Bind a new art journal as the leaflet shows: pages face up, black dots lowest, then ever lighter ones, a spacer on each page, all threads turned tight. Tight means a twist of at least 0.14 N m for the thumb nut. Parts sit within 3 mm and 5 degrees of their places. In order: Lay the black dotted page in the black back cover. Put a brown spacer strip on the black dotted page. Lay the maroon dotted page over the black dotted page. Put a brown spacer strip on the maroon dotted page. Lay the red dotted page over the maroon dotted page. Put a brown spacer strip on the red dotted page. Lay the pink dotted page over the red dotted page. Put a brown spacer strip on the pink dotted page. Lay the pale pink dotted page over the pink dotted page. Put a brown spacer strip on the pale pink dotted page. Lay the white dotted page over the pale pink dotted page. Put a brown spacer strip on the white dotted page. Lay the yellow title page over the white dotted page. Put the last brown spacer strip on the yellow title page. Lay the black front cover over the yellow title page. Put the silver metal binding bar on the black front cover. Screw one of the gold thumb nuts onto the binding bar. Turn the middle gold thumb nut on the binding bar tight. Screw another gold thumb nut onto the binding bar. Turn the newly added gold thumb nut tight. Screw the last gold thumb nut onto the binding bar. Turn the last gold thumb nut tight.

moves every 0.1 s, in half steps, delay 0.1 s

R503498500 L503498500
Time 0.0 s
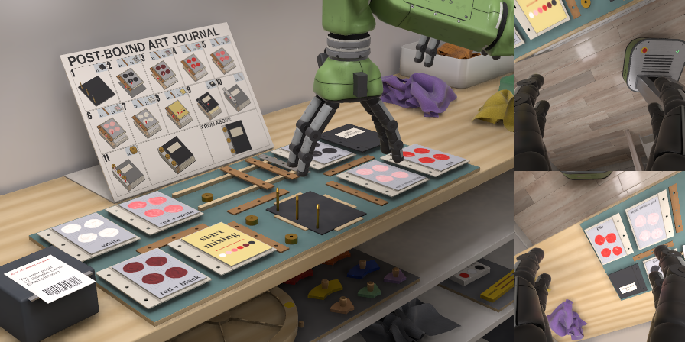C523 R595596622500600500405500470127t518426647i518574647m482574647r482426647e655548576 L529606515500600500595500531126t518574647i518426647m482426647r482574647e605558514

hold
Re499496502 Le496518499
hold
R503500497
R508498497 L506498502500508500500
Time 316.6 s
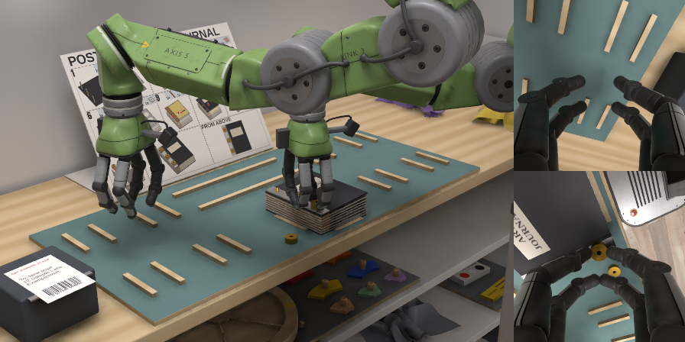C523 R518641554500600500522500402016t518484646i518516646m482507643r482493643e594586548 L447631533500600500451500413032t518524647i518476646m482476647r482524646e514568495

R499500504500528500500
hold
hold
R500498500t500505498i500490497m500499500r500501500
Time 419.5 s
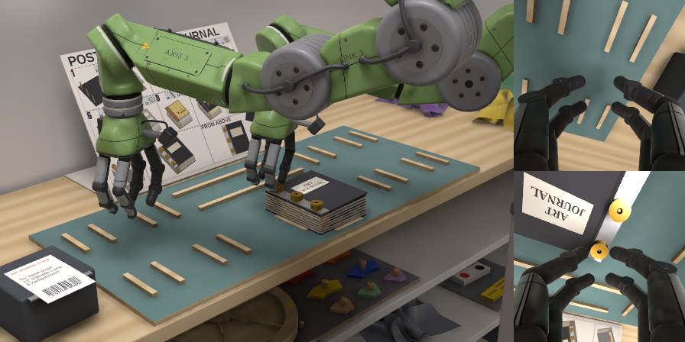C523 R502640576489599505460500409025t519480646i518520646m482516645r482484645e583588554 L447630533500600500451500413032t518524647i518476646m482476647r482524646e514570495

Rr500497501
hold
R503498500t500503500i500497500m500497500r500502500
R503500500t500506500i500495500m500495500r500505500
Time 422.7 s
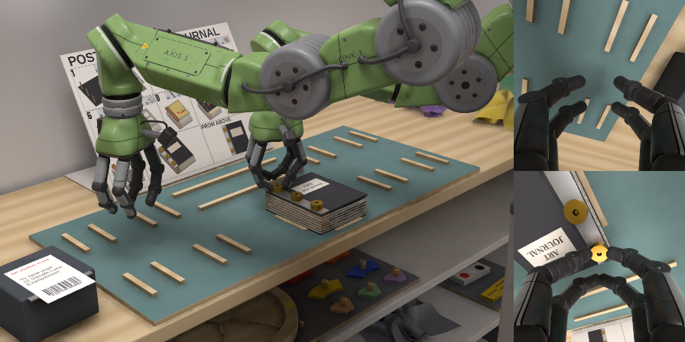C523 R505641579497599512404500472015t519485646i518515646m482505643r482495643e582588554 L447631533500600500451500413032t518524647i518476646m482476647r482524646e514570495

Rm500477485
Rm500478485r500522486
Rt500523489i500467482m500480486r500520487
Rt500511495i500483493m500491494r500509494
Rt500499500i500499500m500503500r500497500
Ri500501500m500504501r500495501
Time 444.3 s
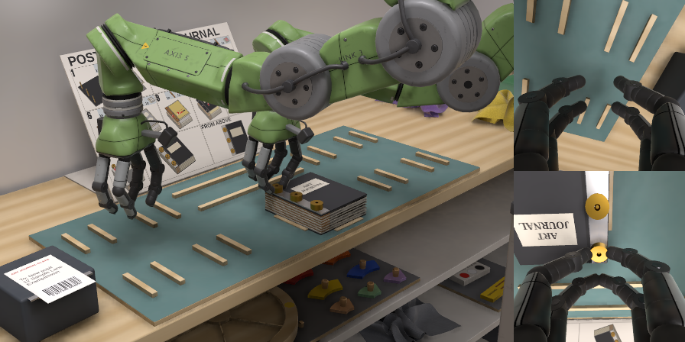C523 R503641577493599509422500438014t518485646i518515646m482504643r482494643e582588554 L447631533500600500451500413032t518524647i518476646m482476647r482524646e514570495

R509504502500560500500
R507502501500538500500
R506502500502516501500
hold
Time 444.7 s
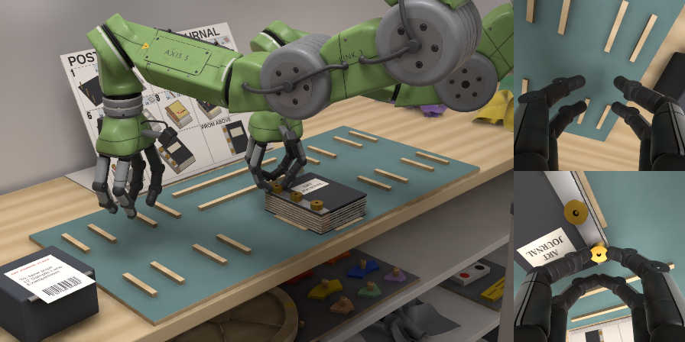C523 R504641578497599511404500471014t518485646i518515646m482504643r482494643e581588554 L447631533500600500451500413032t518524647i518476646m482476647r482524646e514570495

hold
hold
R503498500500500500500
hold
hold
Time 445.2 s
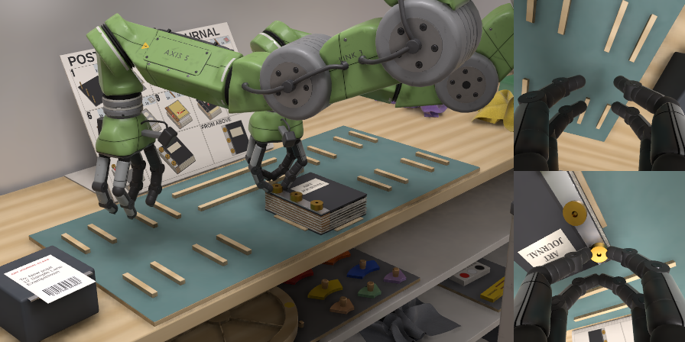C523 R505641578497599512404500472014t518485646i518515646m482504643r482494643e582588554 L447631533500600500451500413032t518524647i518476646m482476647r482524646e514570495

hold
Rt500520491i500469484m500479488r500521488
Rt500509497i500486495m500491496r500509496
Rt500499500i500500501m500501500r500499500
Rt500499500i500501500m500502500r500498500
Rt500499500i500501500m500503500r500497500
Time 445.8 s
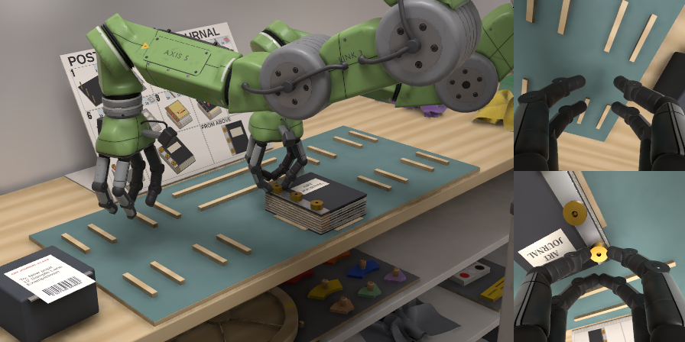C523 R504641578497599512404500472017t518483646i518516647m482506643r482493643e582588554 L447631533500600500451500413032t518524647i518476646m482476647r482524646e514570495

Rt500499500i500502499m500503500
Rt500496499i500504499m500505500r500495500
Rt500494500i500505499m500511502r500491502
Rt500494500i500503500m500511503r500490503
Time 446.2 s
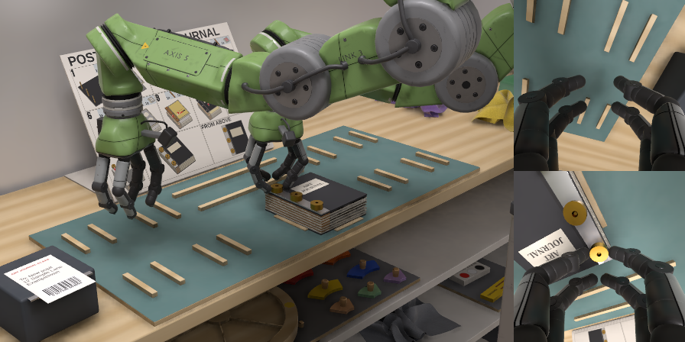C523 R505641578497599512404500472023t518481646i518519646m482510643r482489643e582588554 L447631533500600500451500413032t518524647i518476646m482476647r482524646e514570495

Rt500497501m500509503
Rm500505502r500495502
R503496500t501499501m500503501
R503492500
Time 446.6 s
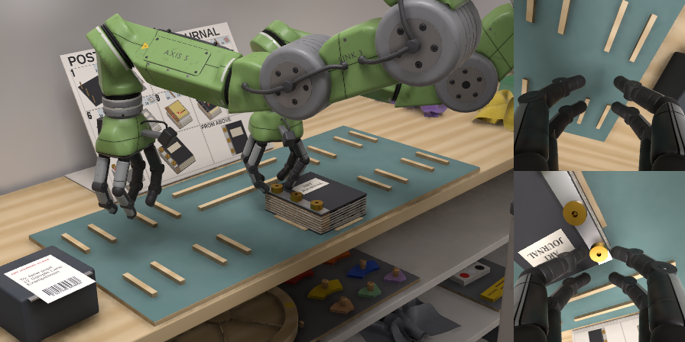C523 R504641578497599512404500472029t518477646i518522647m482520646r482480646e582588554 L447631533500600500451500413032t518524647i518476646m482476647r482524646e514570495

R498492499494482498500
R496494499488458495500t500502500
R493494499485442493500
R493494499485438493500
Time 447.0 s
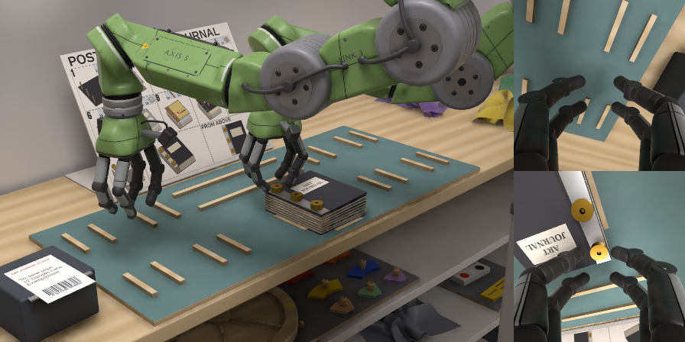C523 R504640578497600506411501455029t519477647i518522647m482521647r482479647e580587555 L447631533500600500451500413032t518524647i518476646m482476647r482524646e514570495

R494496495494440498500
R498496493505440507500
R501496490510440513500
R502496491510442513500
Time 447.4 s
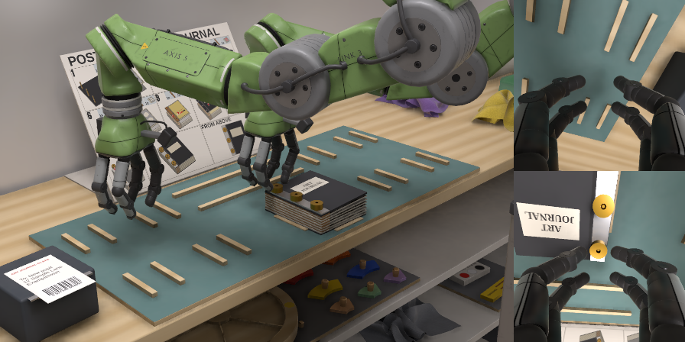C523 R502639577495600503439500421028t519478647i518522647m482521647r482479647e579586556 L447631533500600500451500413032t518524647i518476646m482476647r482524646e514570495

R501502493507460511500
R500506497503482505500
R500508500
hold
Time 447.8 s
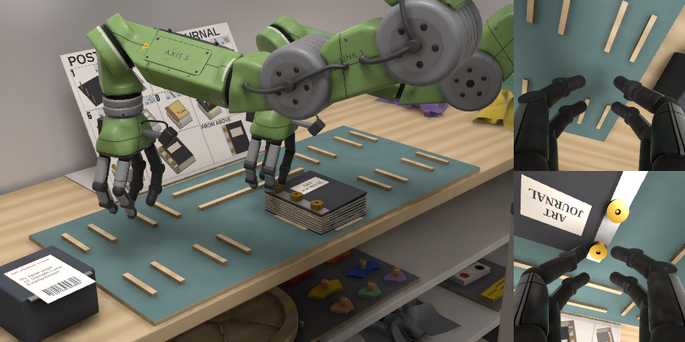C523 R502640575489599505459500409028t519478647i518522647m482521647r482479647e583587554 L447631533500600500451500413032t518524647i518476646m482476647r482524646e514570495

hold
hold
R504500498t500502500i500498500m500498500r500502500
R504504498t500508500i500493500m500495500r500505500
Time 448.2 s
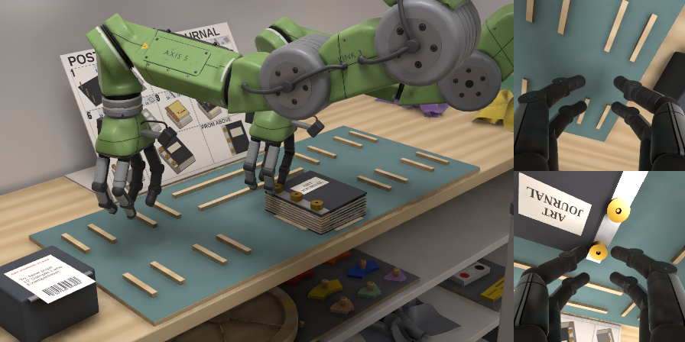C523 R502641576489599505459500409028t519478647i518521647m482521647r482479647e583588554 L447631533500600500451500413032t518524647i518476646m482476647r482524646e514570495

R503506500i500490500
R502506501i500495500m500495500r500506500
R503506500t500500499i500499500m500495500r500506500
R503508500i500500499m500495500r500505500
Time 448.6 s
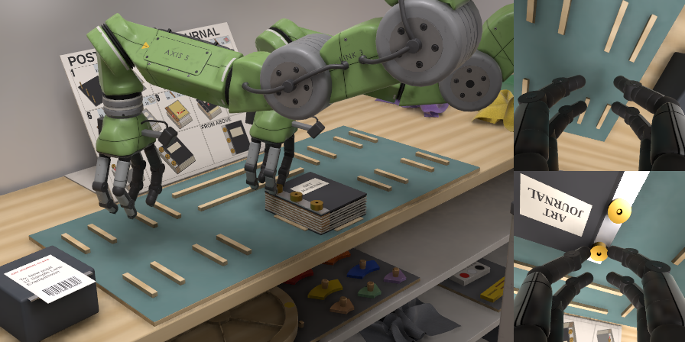C523 R502641576489599505459500409018t519483647i518517647m482516647r482485647e583588554 L447631533500600500451500413032t518524647i518476646m482476647r482524646e514570495

Rt500510496i500485494m500488495r500512495
Rt500519493i500472487m500477488r500522488
Rt499526488i500463479m500470481r500530481
R504506498499504502500m500476485r500524485
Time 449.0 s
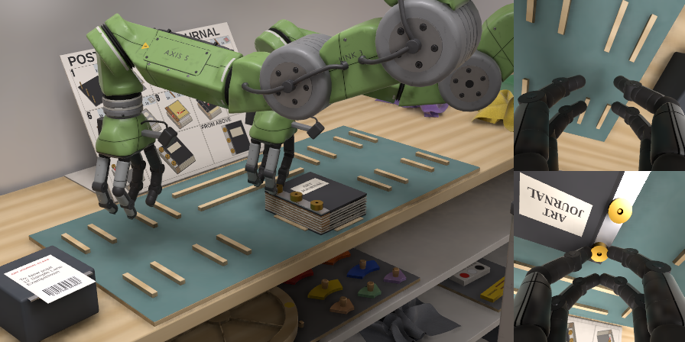C523 R502641576489599505459500409015t519485646i518516647m482506643r482495643e583588554 L447631533500600500451500413032t518524647i518476646m482476647r482524646e514570495

R504506501499524502500
R507506504499546502500
R507506504500558500500
R509506505500562500500
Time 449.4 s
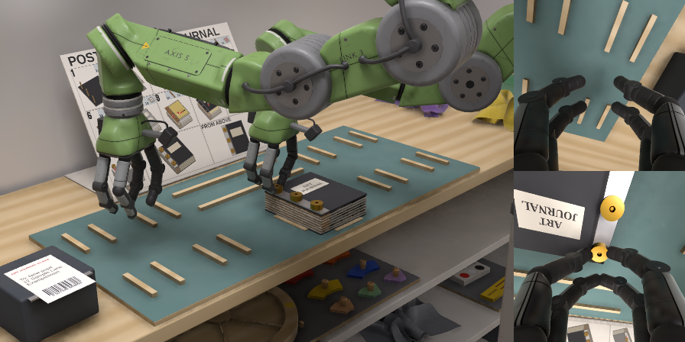C523 R502641577490599507441500419014t517486646i518515646m482505643r482495643e583588554 L447631533500600500451500413032t518524647i518476646m482476647r482524646e514570495

R509506505499562502500
R510506503499564502500
R510504503500564500500
R509504502500558500500
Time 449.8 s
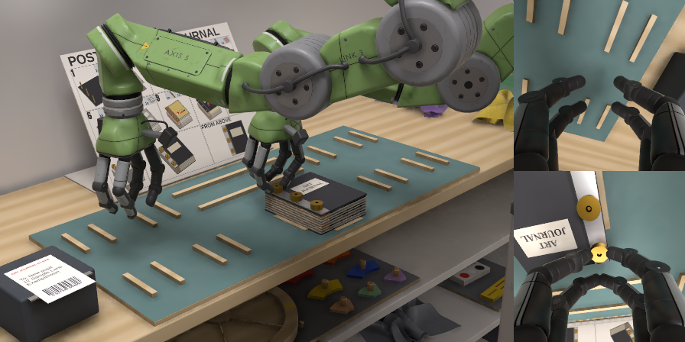C523 R504641578494599511412500452014t517486646i518515646m482505643r482495643e582588554 L447631533500600500451500413032t518524647i518476646m482476647r482524646e514570495

R507502501499538502500
hold
R503502500500506500500t502524489i499464480
Ri498464480
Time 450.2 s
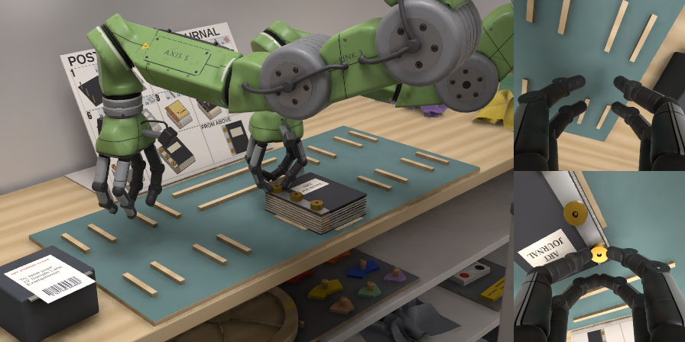C523 R505641578496599511404500472014t517486646i518515646m482505643r482495643e582588554 L447631533500600500451500413032t518524647i518476646m482476647r482524646e514570495

Ri498464480
R503500500500500500500t501524488i498464480
Ri498465480
Ri498464480
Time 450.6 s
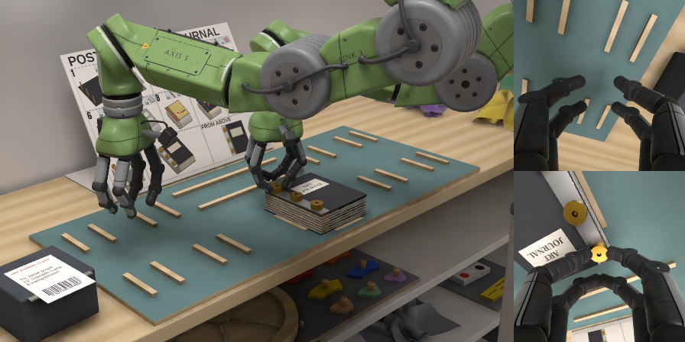C523 R504641578497599511404500472014t518485646i518515646m482505643r482495643e581588554 L447631533500600500451500413032t518524647i518476646m482476647r482524646e514570495

Ri498464480
R503498500500500500500i498464480
Ri498464479
Rm500478486r500522486
hold
Rt501523489i500466481m500480487r500520487
Rt500511496i500482493m500491495r500509495
Rt500499500i500499500m500503500r500497500
Ri500501500m500504500r500496500
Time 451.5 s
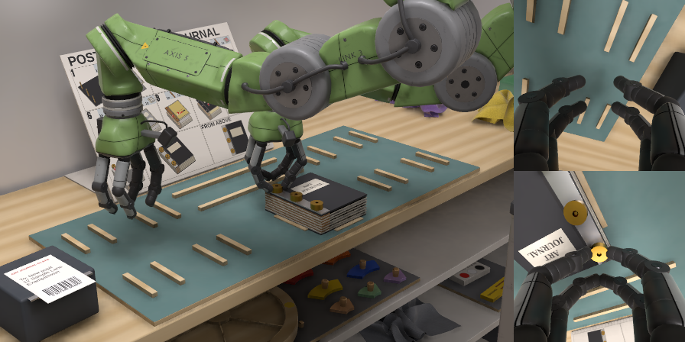C523 R504641578497599511404500472015t518485646i518515647m482505642r482495643e581588554 L447631533500600500451500413032t518524647i518476646m482476647r482524646e514570495

Rt500499499i500501499m500505500r500495500
Rt500499499i500502499m500504500r500496500
Rt500497500i500503500m500504501r500496501
Rt500494500i500505500m500509502r500491502
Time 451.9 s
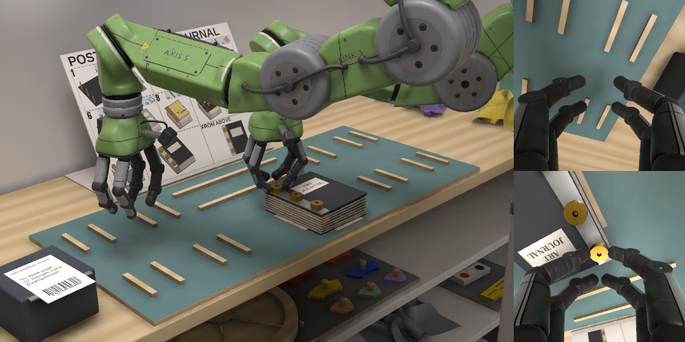C523 R505641578497599511404500472020t518483646i518518647m482510643r482490643e581588554 L447631533500600500451500413032t518524647i518476646m482476647r482524646e514570495

Rt500496501i500503500m500510503r500490503
Rr500491503
Rm500505502
R503498500r500497501
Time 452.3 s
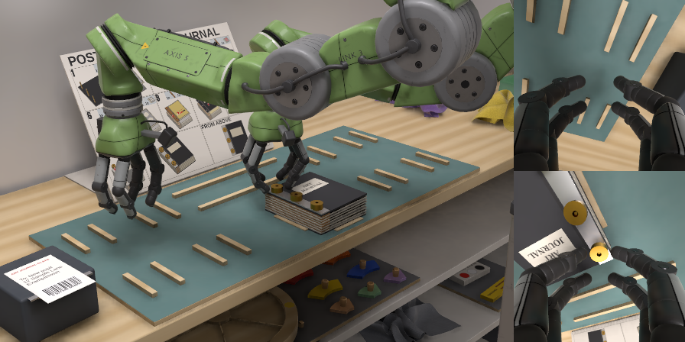C523 R505641578497599511404500472028t518478646i518522647m482519645r482481645e581588554 L447631533500600500451500413032t518524647i518476646m482476647r482524646e514570495

R503492500
R500490500497486500500
R497492497491464498500r500500501
R494496498487446494500r500501500
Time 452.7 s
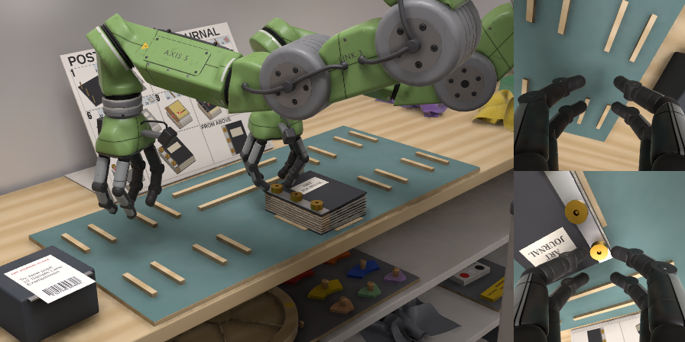C523 R504640578497599511405500469028t518478647i518521647m482521646r482478646e581587554 L447631533500600500451500413032t518524647i518476646m482476647r482524646e514570495

R493496499485440493500r500501500
R494496498493438496500
R498496493502440504500
R499496489509440511500
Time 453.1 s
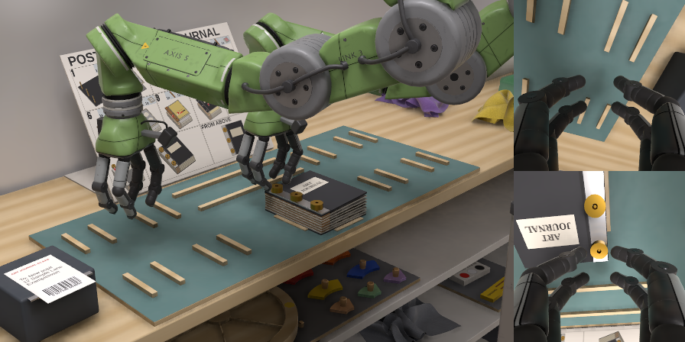C523 R503640577498600501425500434028t518478647i518521647m482521646r482479647e578585556 L447631533500600500451500413032t518524647i518476646m482476647r482524646e514570495

R501496490510440513500
R501500493507454511500
R501506498
R500508500
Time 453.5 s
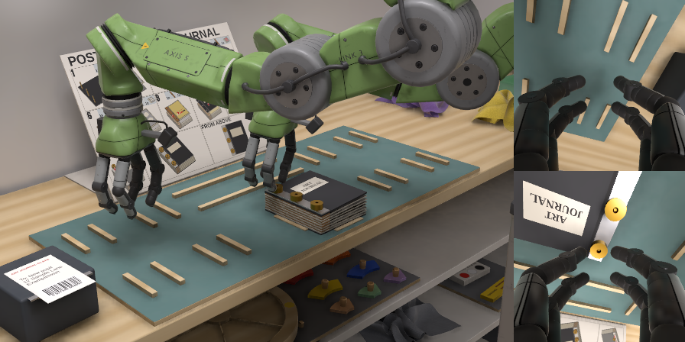C523 R502639576490599505457500410028t518478647i518521647m482521646r482479647e583587554 L447631533500600500451500413032t518524647i518476646m482476647r482524646e514570495

R500504500502500501500
hold
hold
Rt500501500
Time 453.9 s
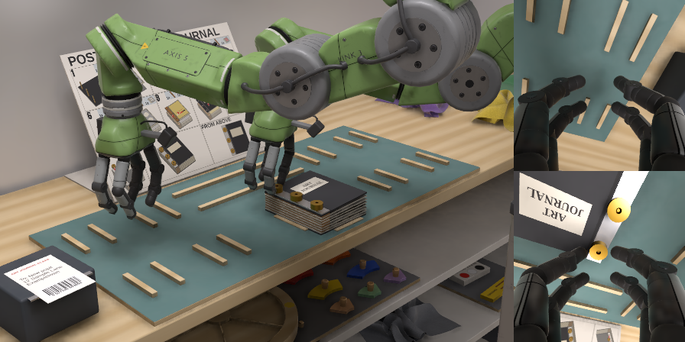C523 R502641576489599505459500409028t518478647i518521647m482521646r482479647e583587554 L447631533500600500451500413032t518524647i518476646m482476647r482524646e514570495

R506502500t500506500i500494500m500495500r500506500
R504504498t500511500i500489500m500490500r500510500
R503506500t500506498i500491497m500491498r500509497
R503504500t500513494i500480491m500480492r500520491
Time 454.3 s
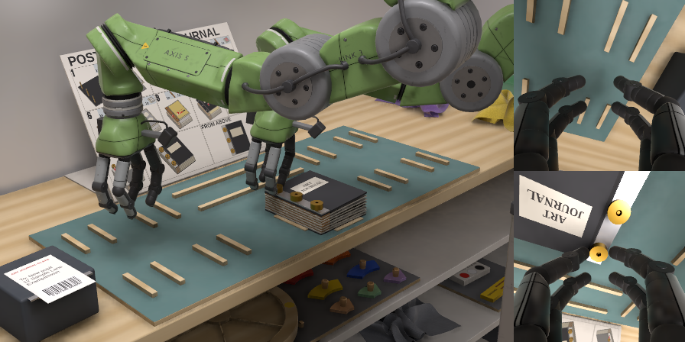C523 R502641575488599506459500409019t518483647i518517647m482518646r482483647e584588554 L447631533500600500451500413032t518524647i518476646m482476647r482524646e514570495

R503506500t500522488i500469482m500473484r500528483
R503506500t500523488i500468482m500474485r500526485
Rt500523489i500467482
Rr500521488
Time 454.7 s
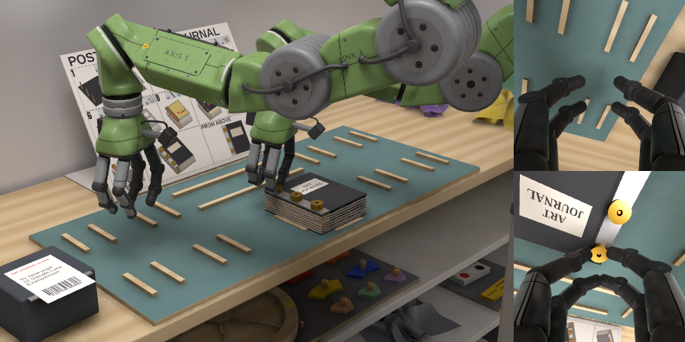C523 R502642576489599506459500409015t518485645i518516646m482506642r482496641e584588554 L447631533500600500451500413032t518524647i518476646m482476647r482524646e514570495

hold
R504504498500504500500
R504504501500524500500
R507504504499546502500
R509504505499558502500
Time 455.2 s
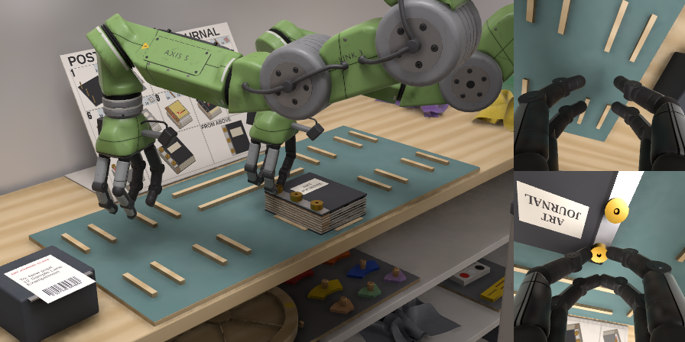C523 R502642576489599507450500414014t518485645i518515645m482506642r482496641e583588554 L447631533500600500451500413032t518524647i518476646m482476647r482524646e514570495

R509504505500562500500
R509506505498562499500
R510504503500564500500
R510504503500564500500
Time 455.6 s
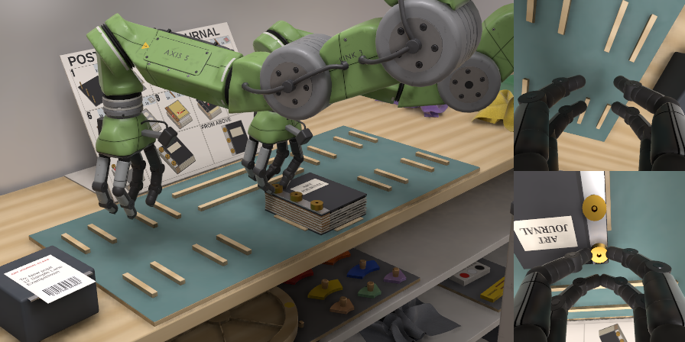C523 R503642577493599510418500442014t517485645i518515645m482506642r482496641e583588554 L447631533500600500451500413032t518524647i518476646m482476647r482524646e514570495

R509502502499558502500
R507502501499538502500
hold
hold
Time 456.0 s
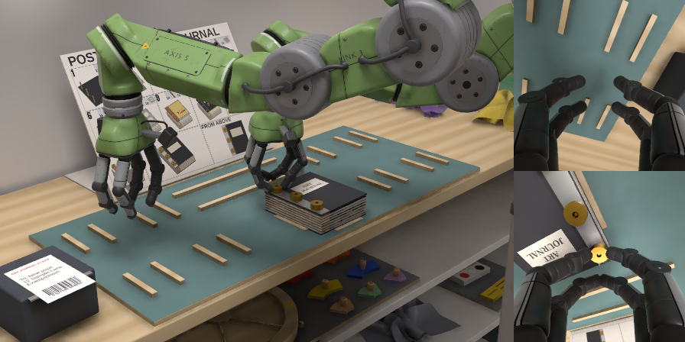C523 R504642578496599511404500472014t517485645i518515646m482506642r482496641e582588554 L447631533500600500451500413032t518524647i518476646m482476647r482524646e514570495

hold
R503498500500500500500
hold
hold
hold
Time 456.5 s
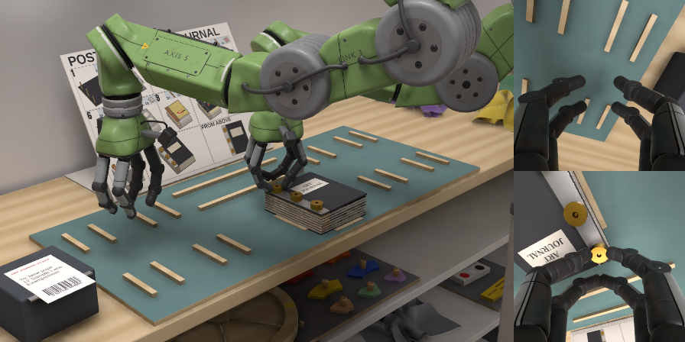C523 R505641578496599511404500471015t517485645i518515646m482506642r482496641e582588554 L447631533500600500451500413032t518524647i518476646m482476647r482524646e514570495

Rt501514494i499479490m500487493r500513493
Rt500502499i500496499m500497499r500502499
Rt500499500i500501500m500501500r500499500
Rt500499500i500501500m500502500r500498500
Rt500498500i500502500m500503500r500498500
